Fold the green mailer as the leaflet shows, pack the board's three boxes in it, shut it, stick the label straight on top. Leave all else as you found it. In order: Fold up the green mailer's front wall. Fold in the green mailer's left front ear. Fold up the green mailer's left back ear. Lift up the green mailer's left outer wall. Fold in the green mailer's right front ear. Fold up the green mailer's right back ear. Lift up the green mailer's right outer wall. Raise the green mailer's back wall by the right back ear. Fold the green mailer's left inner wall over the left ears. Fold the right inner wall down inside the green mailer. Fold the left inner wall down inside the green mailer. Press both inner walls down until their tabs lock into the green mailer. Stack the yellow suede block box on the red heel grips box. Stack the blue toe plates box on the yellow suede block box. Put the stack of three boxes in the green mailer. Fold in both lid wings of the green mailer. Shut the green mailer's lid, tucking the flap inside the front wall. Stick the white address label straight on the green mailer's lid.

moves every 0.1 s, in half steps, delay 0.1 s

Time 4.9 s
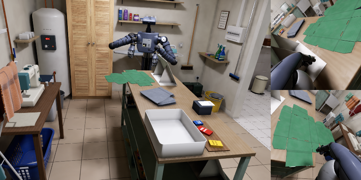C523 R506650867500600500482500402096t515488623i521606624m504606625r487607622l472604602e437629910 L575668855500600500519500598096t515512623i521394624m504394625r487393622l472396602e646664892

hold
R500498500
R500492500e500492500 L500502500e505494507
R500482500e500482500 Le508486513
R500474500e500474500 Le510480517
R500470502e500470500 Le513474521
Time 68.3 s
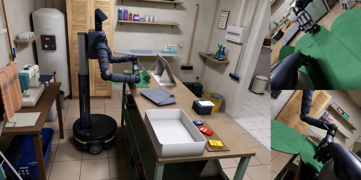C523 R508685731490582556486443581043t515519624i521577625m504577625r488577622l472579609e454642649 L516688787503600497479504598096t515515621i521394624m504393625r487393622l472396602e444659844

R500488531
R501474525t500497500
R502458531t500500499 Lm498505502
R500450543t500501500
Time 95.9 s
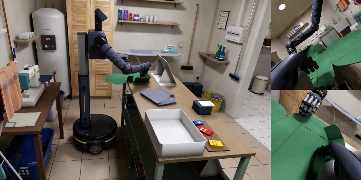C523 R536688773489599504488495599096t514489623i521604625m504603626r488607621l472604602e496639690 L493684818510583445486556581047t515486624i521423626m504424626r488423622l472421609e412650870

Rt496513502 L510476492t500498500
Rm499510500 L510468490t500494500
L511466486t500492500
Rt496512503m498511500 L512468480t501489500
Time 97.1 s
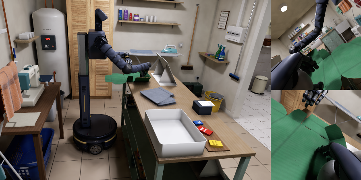C523 R536689774489599501488497599096t515487623i521604625m503616623r488607621l472604602e497639691 L493673819510582444486557581036t515475624i521423626m504424626r488423622l472421609e411647874

Rm500494502 Lt500505500
Rm500492503
Rm500490503
Rt497515504m500489504
Rm500487504 L508502500
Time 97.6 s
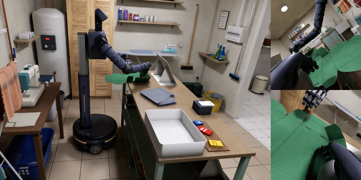C523 R536689774489599502488497599096t515486622i521604625m503616623r488607621l472604602e497639691 L492675821510582443486558581045t515483624i521423626m504424626r488423622l472421609e411647873

Rt497516504m500485504 L509500498
Rm500484504
Rt497517504m500482504
Rm500481504 L506504501
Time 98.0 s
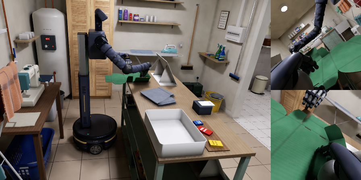C523 R536689774489599502487496599096t515485622i521604625m504615624r488607621l472604602e497639691 L493675821510582444486557581045t515483624i521423626m504424626r488423622l472421609e411647874

Rm501479504
Rt497519505m501478504 L506510501
Rm501477504 L505530505
Rt497520505m501475504 L504550509
Rt496521505m500474504 L505550507
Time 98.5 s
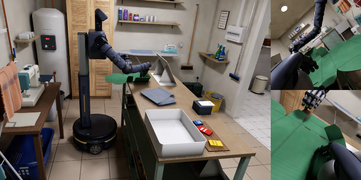C523 R536689774489599503487496599096t516485622i521604625m504614624r488607621l472604602e496639691 L492678821510582443486557581045t515483624i521423626m504424626r488423622l472421609e411648873

Rt496521505m500473503 L506538499
Rt496522505m500471503 L508520489
Rm501471503 L509508483
Rt496523505m501471503 L512506472
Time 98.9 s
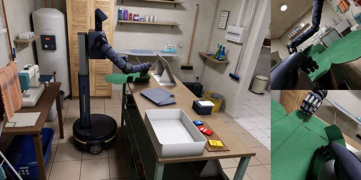C523 R536689774489599503487496599096t515485622i521604625m504611624r488607621l472604602e496639691 L492685821510582443486558580042t515481624i521423626m504424626r488423622l472421609e411650871

Rm501472503 L515500466t499503501
Rt496524505m500473503 L512488470t499504501
Rt496524505m500474503 L511472476
Rt496524505 L512458472t500500499
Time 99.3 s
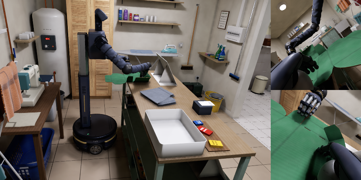C523 R536688774489599504487495599096t516486622i521604625m504606625r488607621l472604602e496639691 L493683815510582444486557581045t515484625i521423626m504424626r488423622l472421609e412651869

Rt496524504 L514450460t500499500
Rt496524504m500480502 L517456446t500498500e516500499
Rm500481502 L521470435
Rt495525504m500482502 L522490429t501497500
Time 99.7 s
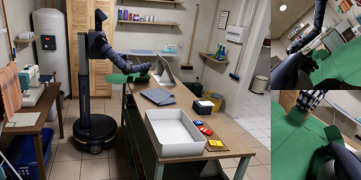C523 R536688774489599504488494599096t516486623i521604625m504602625r488607621l472604602e496639691 L495673807510582444486557581047t515486625i521423626m504424626r488423622l472421609e414651869

Rm500483503 L520508429t501496500
L519526436
Rt495525504m501484503 L517538446
Rm501484503 L513538464
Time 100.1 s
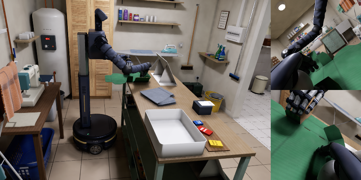C523 R536688774489599504488494599096t515487623i521604625m504603626r488607621l472604602e496639691 L498674791510582444486557581045t515484625i521423626m504424626r488423622l472421609e420655863

Rm501485503 L512532482t500498499
Rm500486503 L509522494
Rt495523504 L507506504
Rt495522504m500487503 L508478524t500501500
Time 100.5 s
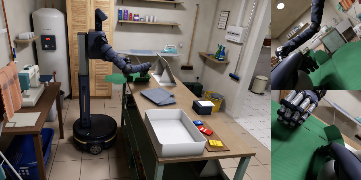C523 R536688774489599504488494599096t515488623i521604625m504603626r488607621l472604602e496639690 L499680786510582444486557581042t515481624i521423626m504424626r488423622l472421609e421658859

Rt494520504m500488503 L508454540
L508452542
Rt494519503m501489502 L506458542t499502501
Rt494518503 L505450560
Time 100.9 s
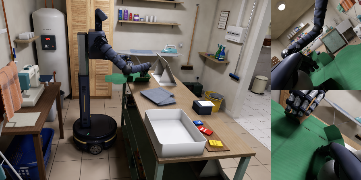C523 R536688774489599504488494599096t515488623i521604625m504603626r488607621l472604602e496639690 L499671792511582444486557581043t515482624i521423626m504424626r488423622l472421609e420655864

Rm501490502 L504446582500500500500t500501500
Rm501491502 L513470602501500494500
L525502613503500486500
Rm500492503 L536528617503500482500
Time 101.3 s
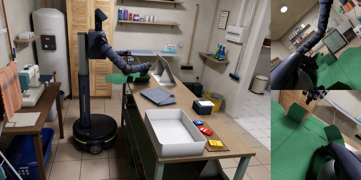C523 R536688774489599504488495599096t515487623i521604625m504603625r488607621l472604602e496639691 L498661809513582444487557581045t515483624i521423626m504424626r488423622l472421609e418648872

Rm500493503 L541542614504500480500
Rt495518504m500494503 L542546610504500480500
Rt495517504 L538544599503500482500
Rt495516503m501495503 L530536577503500486500
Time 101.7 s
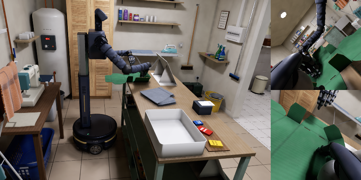C523 R536688774489599504488495599096t515488623i521604625m504604625r488607621l472604602e496639690 L505668833525580446496557582045t515483624i521423626m504424626r488423622l472421609e419646874

L525524552504500491500
Rm500496503 L515514525
hold
Rt494515503m500497502
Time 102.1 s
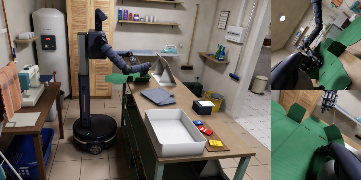C523 R536688774489599504488495599096t515488623i521604625m504604626r488607621l472604602e496639690 L509672845532579447500555583045t515483624i521423626m504424626r488423622l472421609e423645875

hold
Rm501498502
hold
Rm501499502 L510506502
hold
Rt495514503m500500502
L507506504
